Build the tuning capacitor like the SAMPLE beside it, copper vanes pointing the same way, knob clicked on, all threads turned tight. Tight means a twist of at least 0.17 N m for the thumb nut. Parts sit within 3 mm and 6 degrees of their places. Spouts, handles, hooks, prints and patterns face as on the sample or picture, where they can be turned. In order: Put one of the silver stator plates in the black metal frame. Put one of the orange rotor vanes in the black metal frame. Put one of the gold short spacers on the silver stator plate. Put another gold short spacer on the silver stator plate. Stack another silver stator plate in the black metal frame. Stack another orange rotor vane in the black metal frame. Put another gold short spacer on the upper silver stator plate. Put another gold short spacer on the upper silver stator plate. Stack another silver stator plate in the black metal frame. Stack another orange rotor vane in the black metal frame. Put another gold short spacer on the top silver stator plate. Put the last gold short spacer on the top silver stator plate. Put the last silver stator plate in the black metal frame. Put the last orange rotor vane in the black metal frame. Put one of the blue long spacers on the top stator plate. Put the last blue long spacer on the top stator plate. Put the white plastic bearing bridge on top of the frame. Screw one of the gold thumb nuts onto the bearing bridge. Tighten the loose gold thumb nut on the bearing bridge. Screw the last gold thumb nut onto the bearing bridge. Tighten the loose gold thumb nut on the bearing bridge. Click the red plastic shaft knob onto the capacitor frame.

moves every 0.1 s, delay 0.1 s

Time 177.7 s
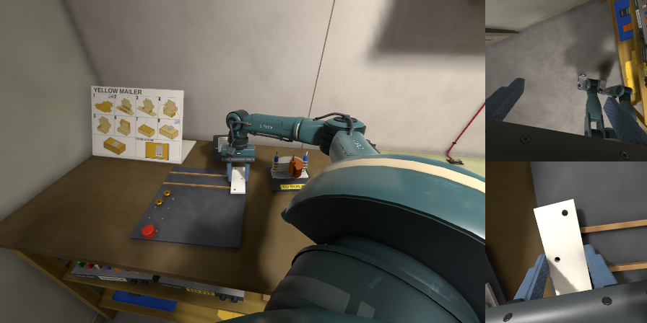C536 R496621381500598480400500501049e558558349 L358542216500600500567500574110e403500157 E452537

R513457503500518500500
R518464504499526500500
R523472506499531500500
R526477507500532500500
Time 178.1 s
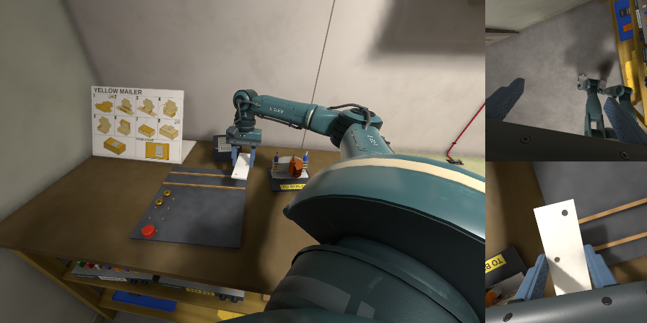C536 R502604383494598480405500530049e566552346 L358542216500600500567500574110e403501157 E452537

R529483507500531500500
R531486507500531500500
R532490508500531499500
R533493509500531500500
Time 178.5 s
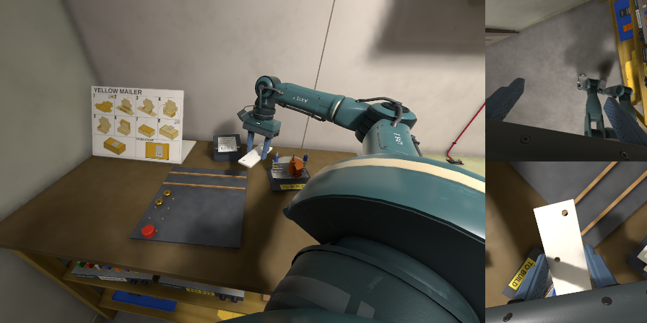C536 R514597386486598486428500570049e577547340 L358542216500600500567500574110e403500157 E452537

R534496509500531500500
R534497508500531500500
R535498508500531500500
R537500509500530500500
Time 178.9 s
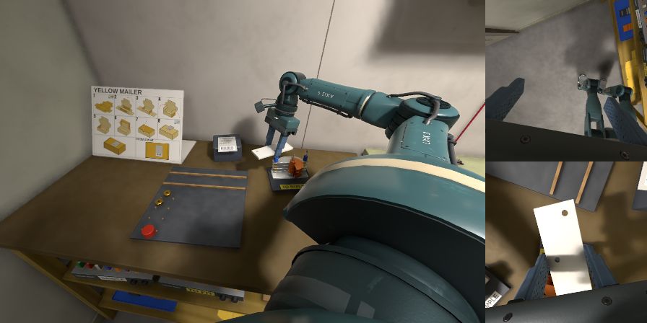C536 R528596389481598494466500594049e587542332 L358542216500600500567500574110e403500157 E452537

R537503509500522500500
R533506508500513500500
R522508505500506499500
R512508503500502499500
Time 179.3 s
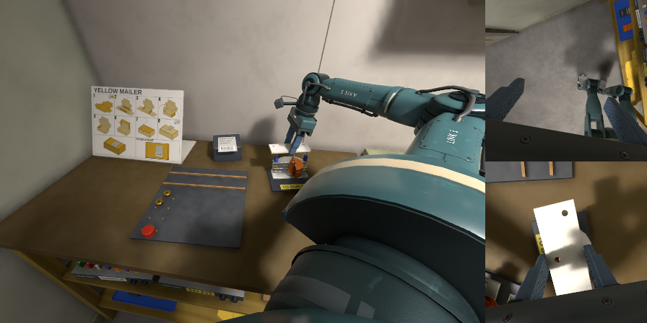C536 R543597393480598499494500600049e591539327 L358542216500600500567500574110e403501157 E452537

R504505501
hold
R500500500
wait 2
R499501500500500501500
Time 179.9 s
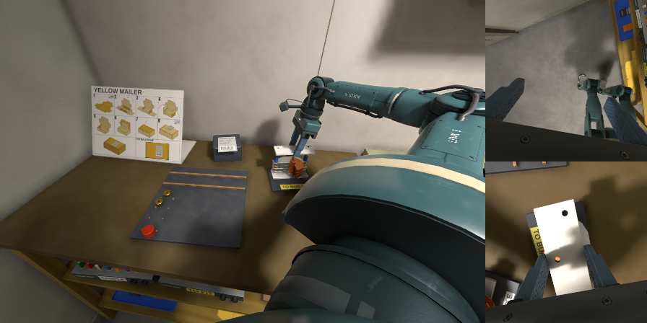C536 R545599393480598499495500600049e591539327 L358542216500600500567500574110e403500157 E452537

R499502500
R500503500500500501500
R500504500
R500505500
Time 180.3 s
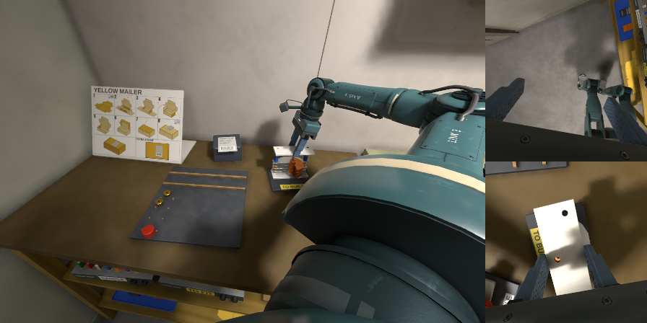C536 R545600393479598499495500600049e591539327 L358542216500600500567500574110e403500157 E452537

R500506500
R500506500
R500506500
R500506500
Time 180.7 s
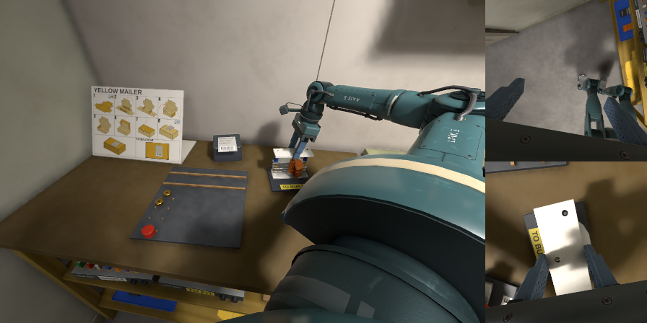C536 R545603393479598499495500600049e591539327 L358542216500600500567500574110e403500157 E452537

R500506500
R500505500
R500505500
R500506500
